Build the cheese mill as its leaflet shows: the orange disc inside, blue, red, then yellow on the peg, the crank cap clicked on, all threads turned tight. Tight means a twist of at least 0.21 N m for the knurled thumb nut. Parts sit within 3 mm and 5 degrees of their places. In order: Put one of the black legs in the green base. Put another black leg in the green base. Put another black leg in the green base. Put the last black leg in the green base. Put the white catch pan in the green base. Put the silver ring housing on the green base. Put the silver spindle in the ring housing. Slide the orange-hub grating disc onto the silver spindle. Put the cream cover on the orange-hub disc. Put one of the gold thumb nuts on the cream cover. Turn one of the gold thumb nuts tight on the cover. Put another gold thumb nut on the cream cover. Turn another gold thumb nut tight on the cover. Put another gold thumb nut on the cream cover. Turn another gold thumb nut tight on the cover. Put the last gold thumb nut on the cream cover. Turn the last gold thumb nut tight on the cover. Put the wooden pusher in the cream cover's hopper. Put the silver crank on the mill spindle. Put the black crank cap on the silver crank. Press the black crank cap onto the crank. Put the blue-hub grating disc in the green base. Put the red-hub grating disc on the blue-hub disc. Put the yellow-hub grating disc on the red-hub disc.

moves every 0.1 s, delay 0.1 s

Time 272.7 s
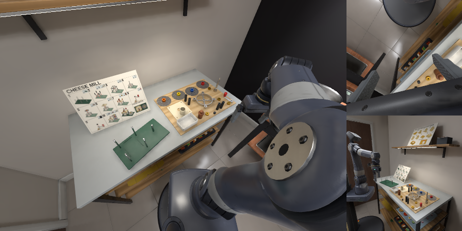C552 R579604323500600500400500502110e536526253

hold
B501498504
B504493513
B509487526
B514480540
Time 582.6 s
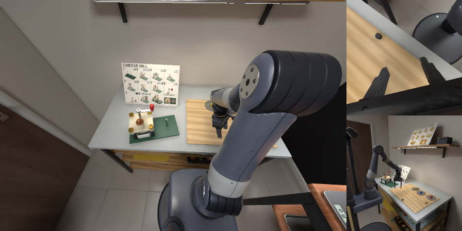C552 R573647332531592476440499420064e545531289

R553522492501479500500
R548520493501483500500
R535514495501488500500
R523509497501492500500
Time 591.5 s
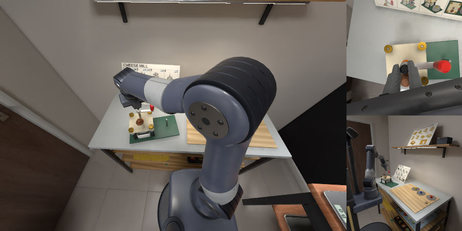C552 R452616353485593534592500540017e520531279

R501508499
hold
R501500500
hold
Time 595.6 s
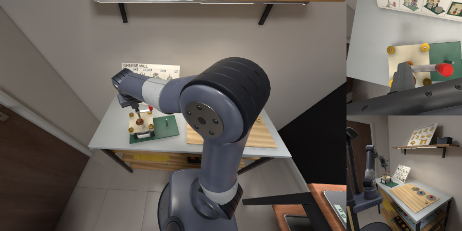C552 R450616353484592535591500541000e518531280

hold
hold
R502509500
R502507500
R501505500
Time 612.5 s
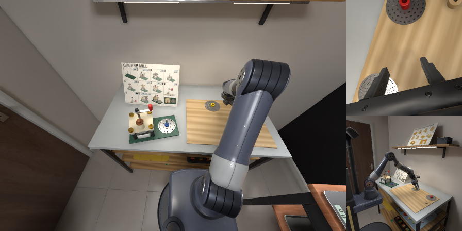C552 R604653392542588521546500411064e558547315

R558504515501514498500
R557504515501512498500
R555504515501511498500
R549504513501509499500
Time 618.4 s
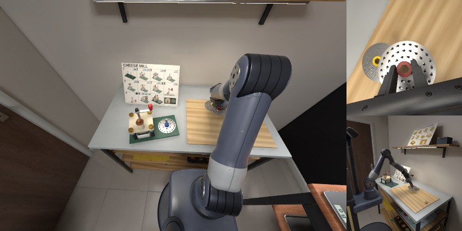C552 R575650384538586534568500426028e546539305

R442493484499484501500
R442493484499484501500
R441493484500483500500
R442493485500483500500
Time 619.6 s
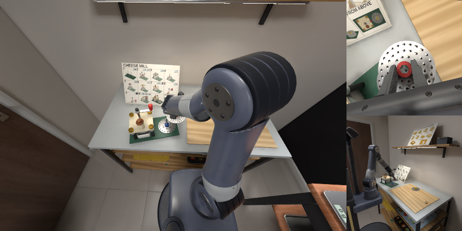C552 R501642363510586549598499482028e527530284

R468504493500495500500
R482508496500497500500
R493506498
hold
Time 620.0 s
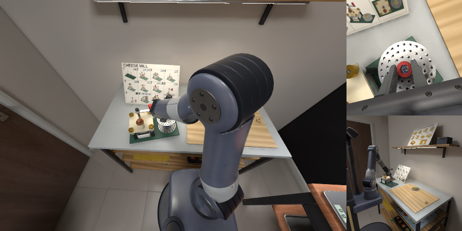C552 R489644359506586550599499489028e521532284

hold
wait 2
R501500501
R502500501
hold
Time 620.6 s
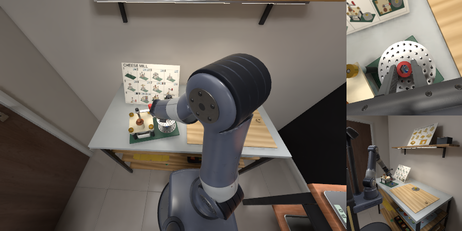C552 R489645360506586550599499489028e521532285

hold
hold
R501505499500499501500
R501510499499499501500
R502513500
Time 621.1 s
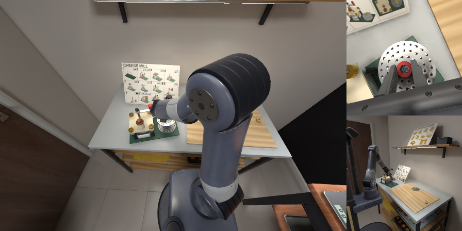C552 R489646360505587550599500490028e521532285

R501515500
R501521500
R500526500
R501523500
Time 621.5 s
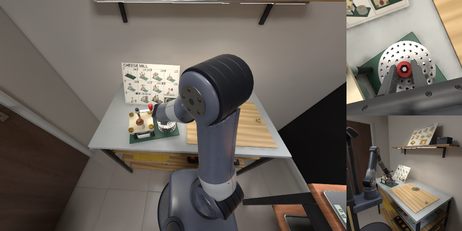C552 R489653360505587549599500490028e517535290

R501516499
R501508499
hold
hold
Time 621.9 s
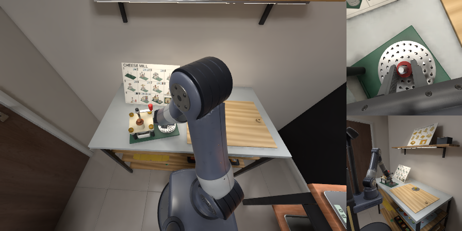C552 R489661360505587549599500490028e513538295

R501500499500500501517
hold
hold
hold
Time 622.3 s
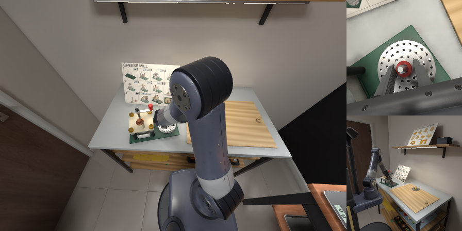C552 R489661359505587549599501490045e514538295

R501497500
R501490500
R501482500
R501474500
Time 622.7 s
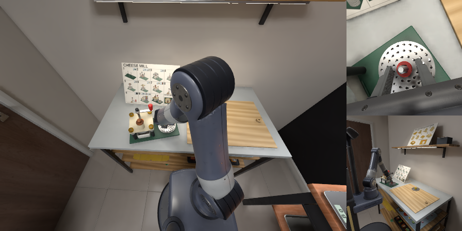C552 R489658360504587549599501490045e516536293

R503471501
R513478505500501500500
R524488512
R537497520500502500500
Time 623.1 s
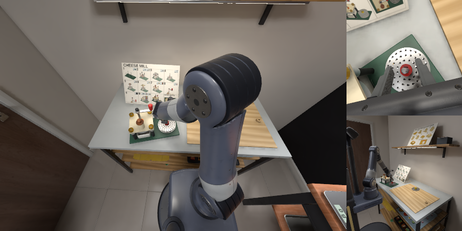C552 R491649361505587549599501489045e521533288

R547502525500504500504
R551505527500504499500
R552505527501504499509
R554506528501505500500
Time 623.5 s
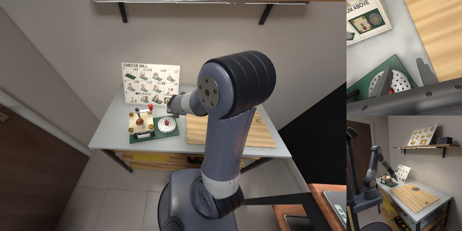C552 R510649371507587549599500485049e527533292

R553506528500506500507
R553505528500506500500
R553505528500505499500
R553505528501505499500
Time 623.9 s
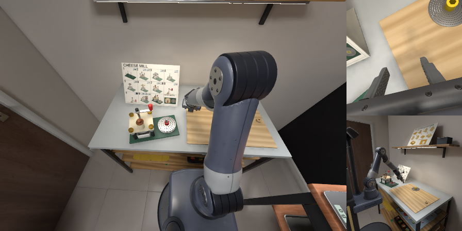C552 R533652384511587548597501477065e535536301

R553506528501506500500
R552505527500505500500
R552505527500504499500
R548505525501504499500
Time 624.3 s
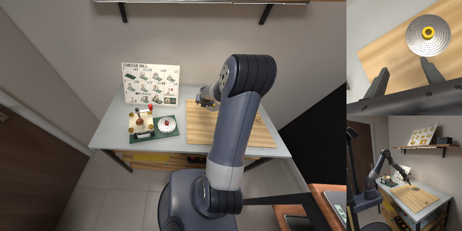C552 R556654397514587547595501469065e544542311

R542504522501503500500
R530502516500502500500
R519501509
R510500504
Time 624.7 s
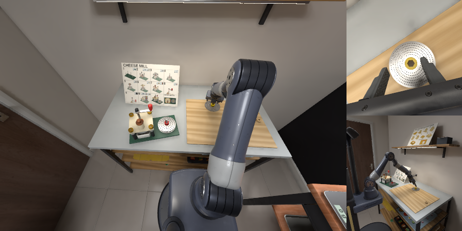C552 R574657407517587546594500465065e552549318

hold
hold
hold
hold
R500500499500501500500
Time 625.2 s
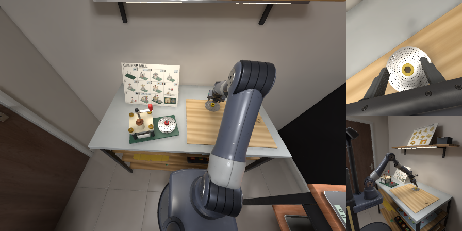C552 R576657409517587546594500465065e553550319

R499500499
hold
R499499498
hold
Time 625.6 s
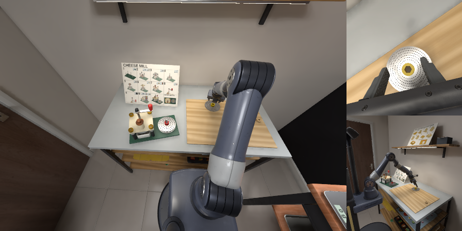C552 R576657409518587546593500464065e553550319

hold
R501506498501499500481
R502513497
R502517498
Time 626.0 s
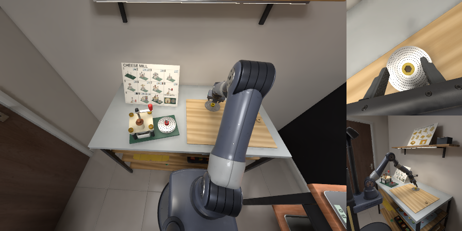C552 R576658408517587547594500465062e553550320

R501518499
R500515499
R500509499
R500504499
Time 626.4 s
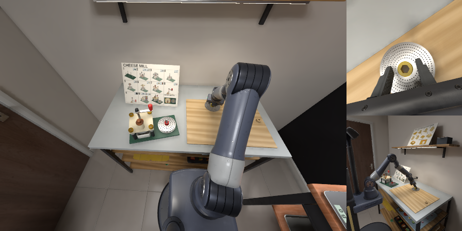C552 R576666408517587547594500465046e554553323

hold
hold
hold
R500499499501500500460
R500499499501500500460
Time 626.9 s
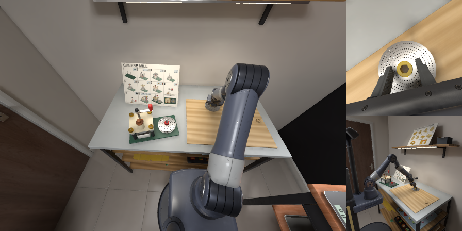C552 R576667408517587547594500465045e554554323

R501499499500500500460
hold
hold
hold
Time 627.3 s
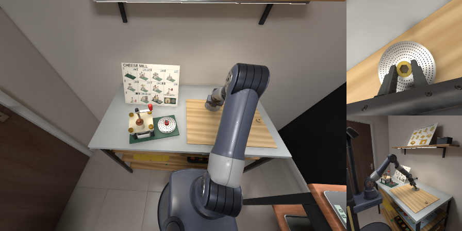C552 R577667408517586547594500465028e555554323

R500497499
R500492499
R500486499
R500482499
R500483499
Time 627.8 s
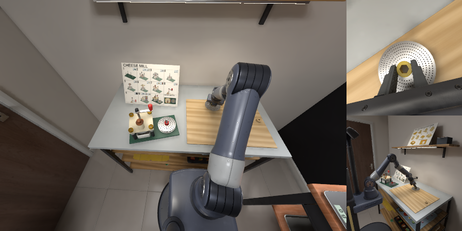C552 R577664408517586547594500465028e554552322

R500486499
R500491499
hold
hold
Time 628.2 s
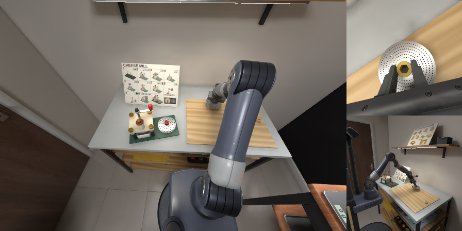C552 R577658408517586547594500465028e554550319

hold
R491497494
R480495488500499500500
R467492482500498500500
R457491476500497500500
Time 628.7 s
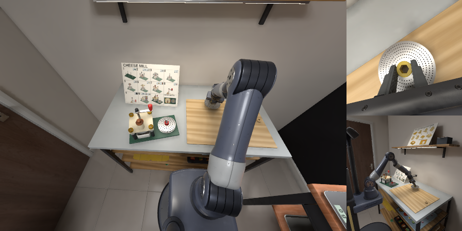C552 R572657405517586547594500466028e551548317

R450490472500496500500
R446489470500495500500
R446489470500495500500
R446489470500495501500
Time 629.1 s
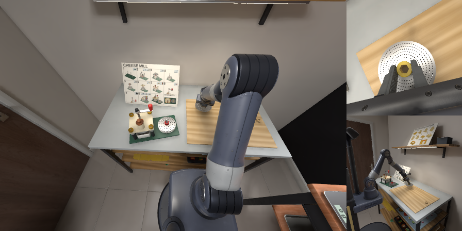C552 R551653394515586549596500471028e542540308

R445489470500494501500
R445490470499494500500
R444490470499495500500
R446489471500495501500
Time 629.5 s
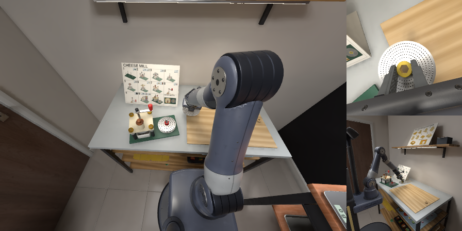C552 R524648379510586550598500480028e531533294

R446489470500495501500
R447490471500495500500
R450492473500496500500
R456495476499497501500
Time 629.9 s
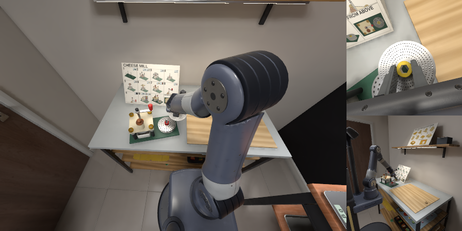C552 R501643366507586551599500487028e525531285

R469501483
R482507491
R492506497
hold
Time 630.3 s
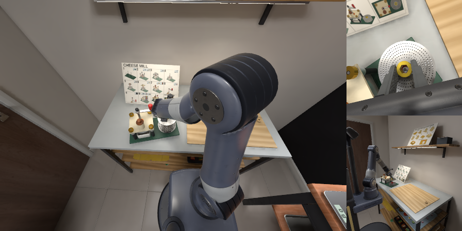C552 R489644360505586550599500489028e522531284

hold
hold
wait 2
R502500500
hold
